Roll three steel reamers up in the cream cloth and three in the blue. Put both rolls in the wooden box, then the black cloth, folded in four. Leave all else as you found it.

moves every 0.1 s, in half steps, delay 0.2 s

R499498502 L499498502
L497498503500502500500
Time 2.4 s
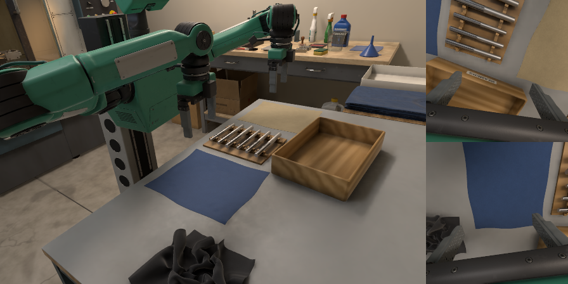C529 R489579415500600500548499588110e413538361 L552578482500600501548499588110e561534574

L495500503500506500495
L491504504500512500500
L485506506500518500494
L481508509500524500500
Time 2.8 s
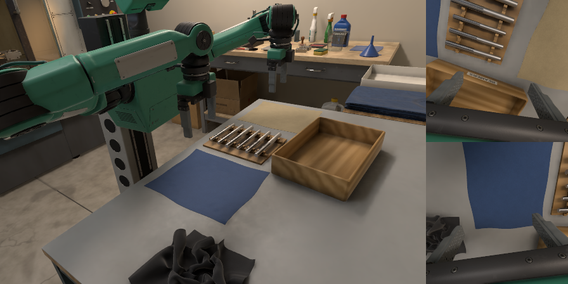C529 R489579415500600501548499588110e413538361 L550579483499600501554499584099e561534574

L478510509500530500495
L476512510500532500500
L476512510500532500495
L476510510500532500500
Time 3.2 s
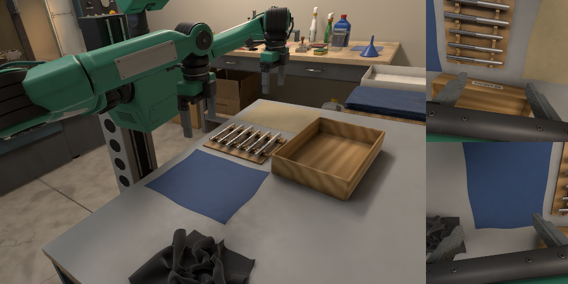C529 R489579415500600501548499588110e413538361 L546581484500600501569499573094e562536575

L474510510500532500495
L476510510500532500500e501504506
L476512510500532500494
L476510510500532500500
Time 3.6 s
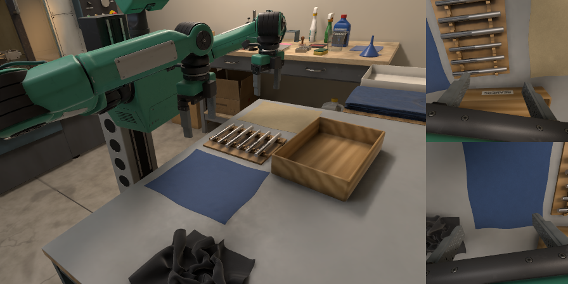C529 R489579415500600501548499588110e413538361 L541584486500600501586500551078e562538575

L476512510500534500495
L476510510498532500500
L476510510498532500495
L476510510500532500500
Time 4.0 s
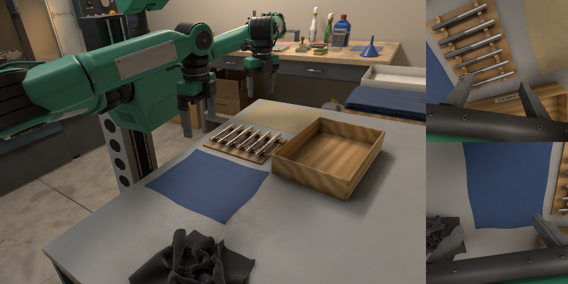C529 R489579415500600501548499588110e413538361 L536586487500600501595500532073e563540576

L476512510500532500494
L473512508500532500500
L475510508500532500495
L476510510500532500500
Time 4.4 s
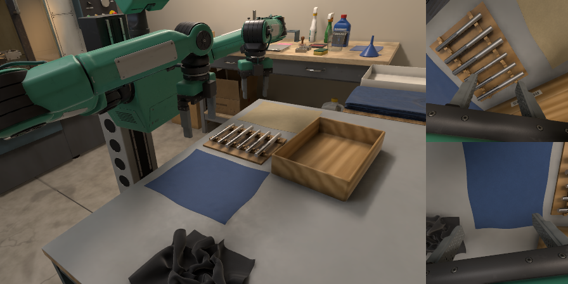C529 R489579415500600501548499588110e413538361 L531589489500600500600500508062e564543576

L476512510500532500495
L474512510500532500500e501504498
L476510510500532500495
L476510510500532500500
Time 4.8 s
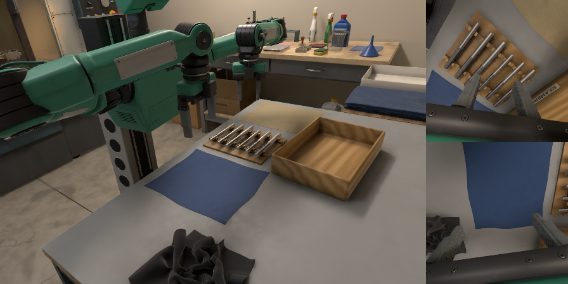C529 R489579415500600501548499588110e413538361 L526592491500600500599500484052e564544575

L476512510500532500494
L476512510500532500500
L476510510500532500496
L478510509500530498500
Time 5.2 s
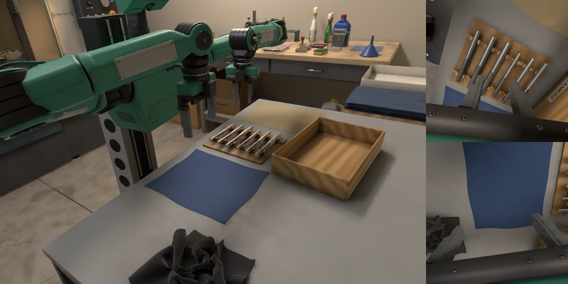C529 R489579415500600501548499588110e413537361 L521594493500600500592500460041e565546574

L480508509500526500500
L483506506500520500500
L489504505500514500500
L493502504500508500500
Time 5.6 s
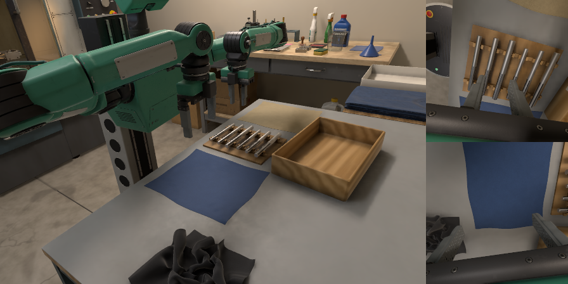C529 R489579415500600501548499588110e413537361 L517596494500600500581500442037e565548573

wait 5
L499498502
hold
hold
L495504503
L489510505
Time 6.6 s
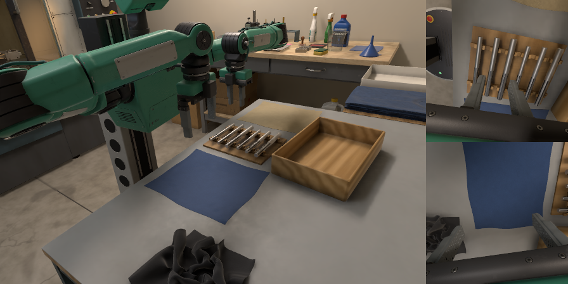C529 R489579415500600501548499588110e413537361 L516597494500600500580500440037e565548573

L481522507
L475534506500500500497
L467544508
L463548509e504522481
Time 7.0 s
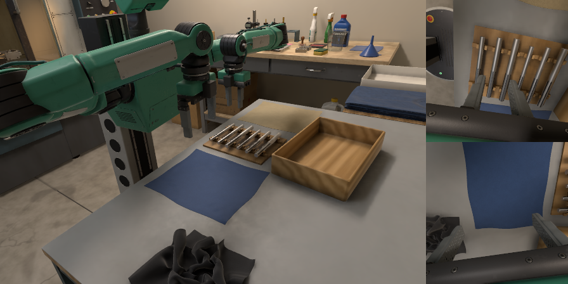C529 R489579415500600501548499588110e413537361 L512601495500600500580500440034e565551571

L463550509e504522481
L465550508e503524479
L469546507
L477540506
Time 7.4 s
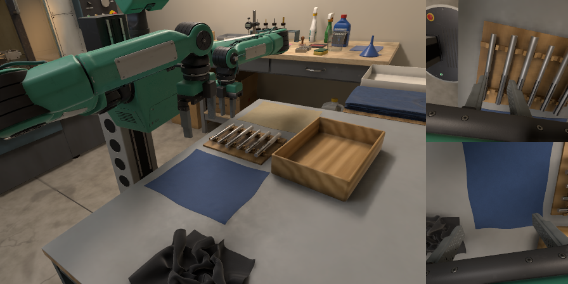C529 R489579415500600501548499588110e413537361 L506611497500600501580500440034e566555566

L486536503
L495532503
L497530503
L499528502
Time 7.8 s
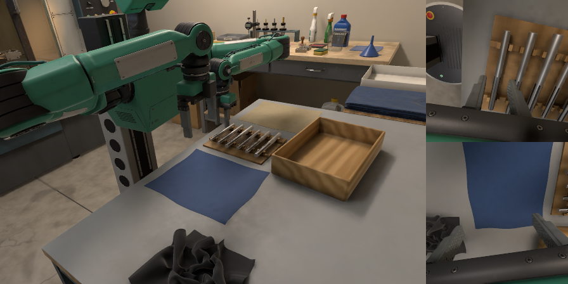C529 R489579415500600501548499588110e413537361 L502620497500600501580500440034e566561563

L499526502
L500522502
L498514500
L498508500
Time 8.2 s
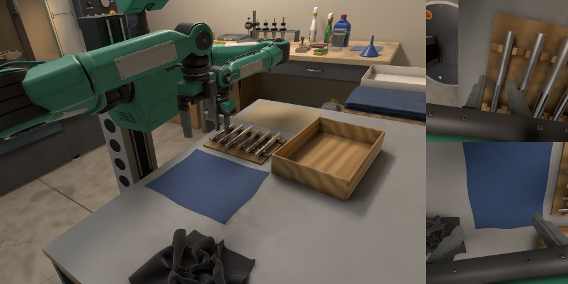C529 R489579415500600501548499588110e413537361 L502626497500600501580500440034e566565563

L499504502
hold
hold
hold
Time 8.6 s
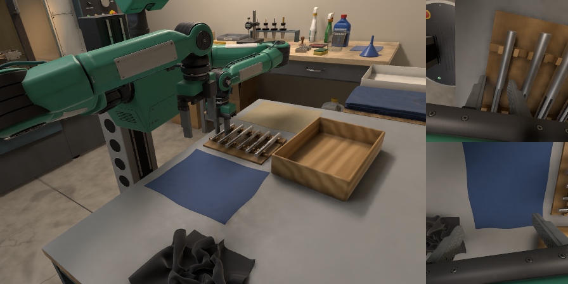C529 R489579415500600501548499588110e413537361 L501628497500600500580500440034e566566563

L500498500500502500466
hold
hold
hold
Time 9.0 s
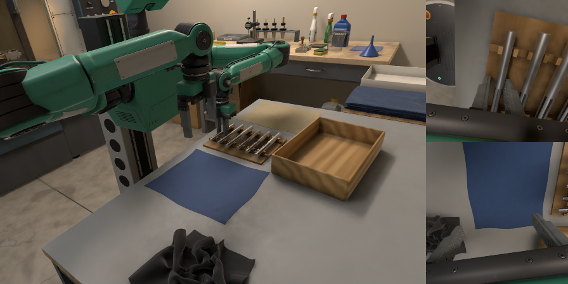C529 R489579415500600501548499588110e413537361 L502628497500600501580500439011e566566563

hold
hold
hold
L499494502
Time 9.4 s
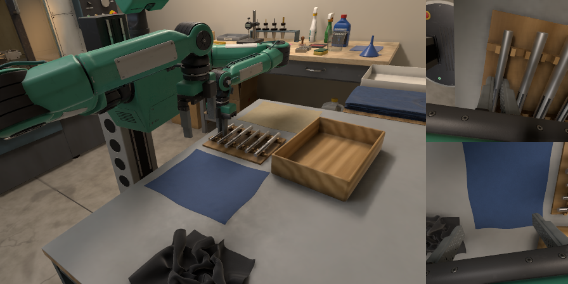C529 R489579415500600501548499588110e413537361 L502628497500600500580500440011e566566563

L499488502
L499476502
L499468504
L507466513
L520470524
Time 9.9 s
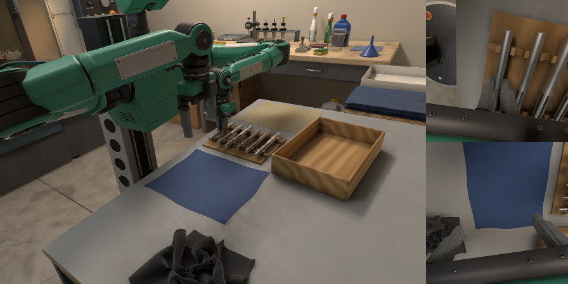C529 R489579415500600501548499588110e413537361 L502625497500600501580500439011e566563563

L534478541498498500500
L546486555
L554494563500498500500
L559498568e477500621
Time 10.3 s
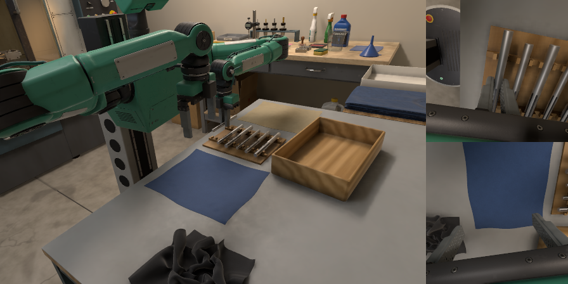C529 R489579415500600501548499588110e413537361 L507619503500600500580500440011e566561579

L562498570e467496621
L561498568501498498500
L561498568
L562496570
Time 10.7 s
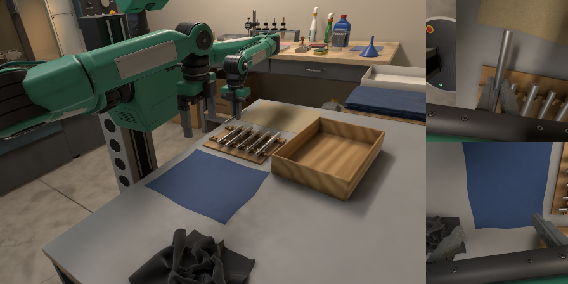C529 R489579415500600501548499588110e413538361 L520619518499600500580500441011e559561604

L560498570
L560498570500498500500
L559498568
L561498568e441498572
